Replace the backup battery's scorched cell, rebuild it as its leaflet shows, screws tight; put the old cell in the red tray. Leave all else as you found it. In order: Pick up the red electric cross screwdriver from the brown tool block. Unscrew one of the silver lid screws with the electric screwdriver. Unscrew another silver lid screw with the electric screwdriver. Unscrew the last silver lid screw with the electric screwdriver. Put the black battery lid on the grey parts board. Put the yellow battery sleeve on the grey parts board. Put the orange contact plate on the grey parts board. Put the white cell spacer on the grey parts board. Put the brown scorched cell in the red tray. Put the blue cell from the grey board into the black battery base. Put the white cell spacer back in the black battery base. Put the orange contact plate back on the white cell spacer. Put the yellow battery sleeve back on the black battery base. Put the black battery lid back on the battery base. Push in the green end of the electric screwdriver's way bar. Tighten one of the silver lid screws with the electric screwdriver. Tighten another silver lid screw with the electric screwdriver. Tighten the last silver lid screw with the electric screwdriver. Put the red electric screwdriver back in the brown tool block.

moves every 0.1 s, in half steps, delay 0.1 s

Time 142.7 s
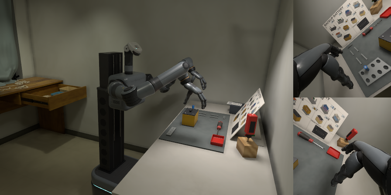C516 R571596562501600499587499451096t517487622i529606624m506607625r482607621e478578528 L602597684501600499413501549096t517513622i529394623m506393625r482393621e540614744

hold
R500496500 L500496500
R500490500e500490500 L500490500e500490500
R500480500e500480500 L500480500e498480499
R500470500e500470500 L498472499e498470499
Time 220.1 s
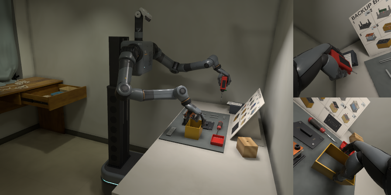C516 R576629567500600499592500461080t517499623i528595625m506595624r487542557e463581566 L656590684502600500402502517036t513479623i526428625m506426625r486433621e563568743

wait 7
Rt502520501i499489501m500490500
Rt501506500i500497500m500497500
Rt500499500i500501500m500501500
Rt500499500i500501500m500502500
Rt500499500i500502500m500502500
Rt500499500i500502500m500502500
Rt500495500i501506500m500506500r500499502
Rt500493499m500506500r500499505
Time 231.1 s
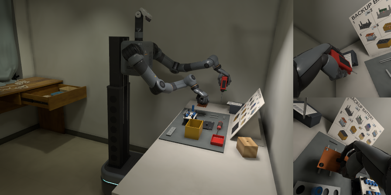C516 R610626654506600497580494440000t516535607i525556609m506545564r487542557e519582614 L657590684502600500402502517036t513479623i526428625m506426625r486433621e563568743

R500580500e512486496
R497576497e511488500
R496554499e508490501
R498528499e504494500
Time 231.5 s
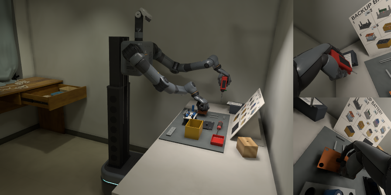C516 R613643658506600497580493440000t516535607i525556609m506545564r487542557e523578615 L657590684502600500402502517036t513479623i526428625m506426625r486433621e563568743

R498510499e501498498
Re499498497
hold
hold
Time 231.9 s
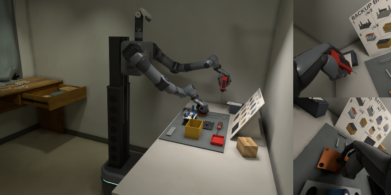C516 R613647658507600498580493440000t516535607i525556609m506545564r487542557e524577616 L657590684502600500402502517036t513479623i526428625m506426625r486433621e563568743

Rt503511495i499488493r500501500
Rt501504499i500496498r500501500
Rt500499500i500501500r500499500e504494495
Rr500499500
Rt500498500i500502500
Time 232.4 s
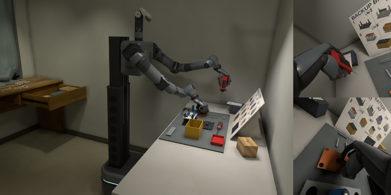C516 R613647658507600498580493440000t516535607i525556609m506545564r486543557e525577615 L657590684502600500402502517036t513479623i526428625m506426625r486433621e563568743

Rt500497500i500503500
Rt500494501i501506500m500500502r500500502
Rt501494501m500499505r500499505
Rt501494501m500500506r500499505
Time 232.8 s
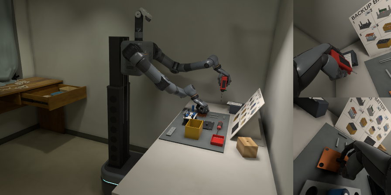C516 R613647658507600498580493440003t516533607i525559609m506545564r487542557e525576615 L657590684502600500402502517036t513479623i526428625m506426625r486433621e563568743

Rm500500506r500499506
Rt501496501m500500506r500499505
R500492500
R500480500t501498501r500500502e508490486
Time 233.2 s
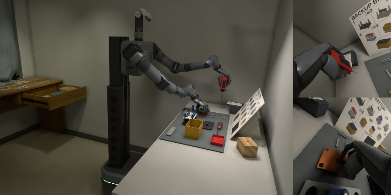C516 R613647658507600498580493440010t517527607i525563609m506544572r487540564e525576615 L657590684502600500402502517036t513479623i526428625m506426625r486433621e563568743

R500466500t500502500m500500501e511486478
R500460500t499504500m500500501
R498474499
hold
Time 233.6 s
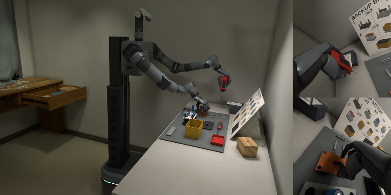C516 R613641658507600498580493440010t518527608i525563609m506544574r487540566e527574611 L657590684502600500402502517036t513479623i526428625m506426625r486433621e563568743

Rt500501500
hold
hold
Rt500497504i500505506m500500505
Rt499486512i501518514m500505522
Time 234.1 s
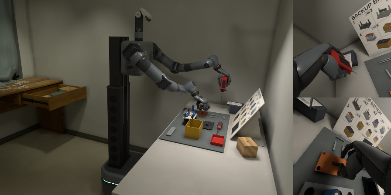C516 R613640658507600498580493440008t517529608i525563609m506544575r487540566e527574611 L657590684502600500402502517036t513479623i526428625m506426625r486433621e563568743

Rt500473515i503533515m500527542
Rt500465510i503533508m500552543
Rt501472503i502524500m500555526
Rm500535507
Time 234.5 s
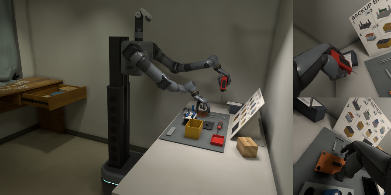C516 R613640658507600498580493440075t517498624i528600625m506580623r487540566e527574611 L657590684502600500402502517036t513479623i526428625m506426625r486433621e563568743

Rt500494499m500517500
Rm500507499
R500492500t500502501i500497501m500497500
R500460500t500506502i499495501m500496500
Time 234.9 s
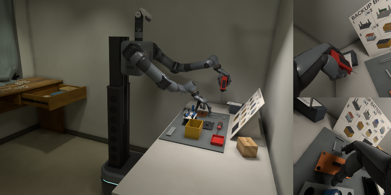C516 R613640658507600498580493440096t517488622i529605624m506606625r487540566e527574611 L657590684502600500402502517036t513479623i526428625m506426625r486433621e563568743

R497426497m500496500
R489416485500498500500t500505501i500501500
R477426470500494500500t500511502i501500500m500496500r500500498e498488439
R460456448501492503500t500501500i500504499m500499500r500500501e481496422
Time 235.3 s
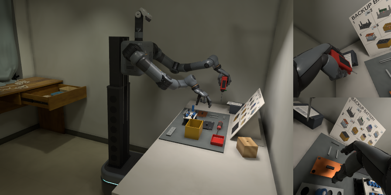C516 R612625656507600498580493441088t517495624i528598626m506601625r487540566e527573606 L657590684502600500402502517036t513479623i526428625m506426625r486433621e563568743

R447486432500490504500t500505501i500499500m500496500r500500499e461506412
R441500426499488504500t500494499i500505498m500501500r500500501e451510410
R439500425499488504500i500502499e446504413
R439502425500488504500i500501499r500500501e441498415
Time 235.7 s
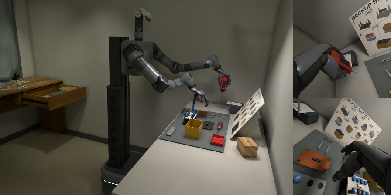C516 R600621642506600498585494448086t517496624i528600625m506599625r487540566e520573587 L657590684502600500402502517036t513479623i526428625m506426625r486433621e563568743

R440502427500488504500e437490420
R441502426500488504500e433484425
R441502426501488503500e429478428
R443510431499488502500
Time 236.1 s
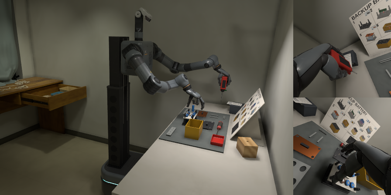C516 R588621625503600499590497456090t517493624i528599625m506600625r487540567e507571569 L657590684502600500402502517036t513479623i526428625m506426625r486433621e563568743

R452514443499490504500
R473510466
R491506490
R500502500500500500500
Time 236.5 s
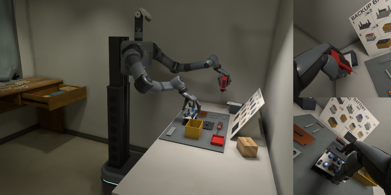C516 R579623615502600499592498461090t517493624i528599625m506600625r487540567e494567558 L656590684502600500402502518036t513479623i526428625m506426625r486433621e563568743

hold
hold
hold
R500522500
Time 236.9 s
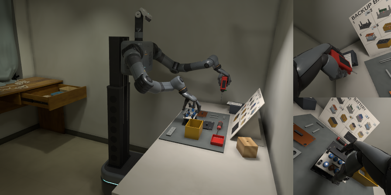C516 R579623615502600499592498461090t517493624i528599625m506600625r487540567e494567558 L657590684502600500402502517036t513479623i526428625m506426625r486433621e563568743

R502544501
R501550503
R499542502e501510509
R498524499
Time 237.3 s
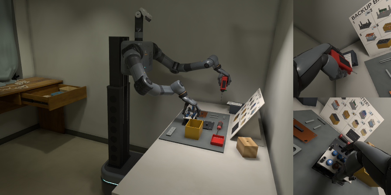C516 R580632615502600499592498461090t517493624i528599625m506600625r487540567e493570560 L657590684502600500402502517036t513479623i526428625m506426625r486433621e563568743

R498508499
hold
hold
Rt500502500i500497500m500498500
Rt500504500i500495500m500496500
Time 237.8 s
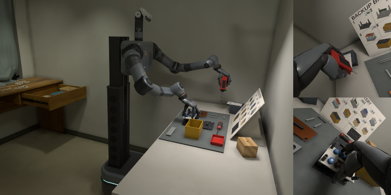C516 R580634615502600499592498461090t517493624i528599625m506600625r487540567e494571561 L657590684502600500402502517036t513479623i526428625m506426625r486433621e563568743

Rt500504500i500495500m500496500
Rt500504500i500495500m500496500
Rt500504500i500495500m500496500
Ri500495500m500495500
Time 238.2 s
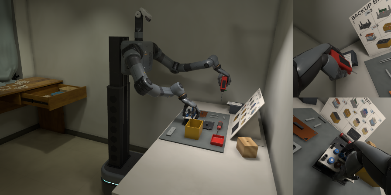C516 R580634615502600499592498461079t517499624i528593625m506595625r487540567e494570561 L657590684502600500402502517036t513479623i526428625m506426625r486433621e563568743

Rt500503500i500495500m500495500
Rt499503500i500499500m500495500
Rt499503500m500495500
Rt500498500m500495500
Rt501509500i500494500r500500499
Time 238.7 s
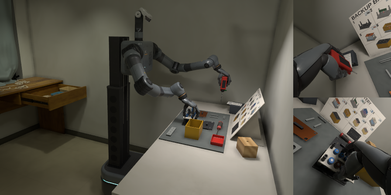C516 R580634615502600499592498461072t517501624i528590625m506589625r487540567e494570561 L657590684502600500402502517036t513479623i526428625m506426625r486433621e563568743

Rt501521500i499488500m500491499r500500497
Rt501531498i499484500m500486498
Rr500500497
Rt502530497i499483499m500484497r500500497
Rr500500497
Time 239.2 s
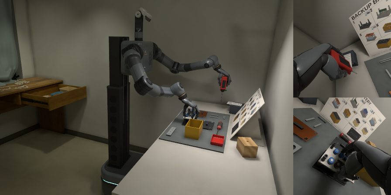C516 R580634615502600499592498461068t517504624i527588625m506588625r487540564e494571561 L657590684502600500402502517036t513479623i526428625m506426625r486433621e563568743

Rr500500497
hold
Ri499484499r500501497
hold
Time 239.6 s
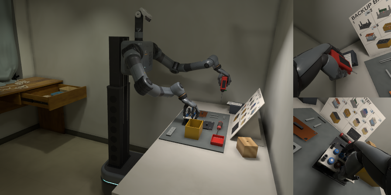C516 R580634615502600499592498461068t516503624i527588625m506588625r487540560e494571561 L657590684502600500402502517036t513479623i526428625m506426625r486433621e563568743

hold
R500494500r500501498
R500490500
R500488500
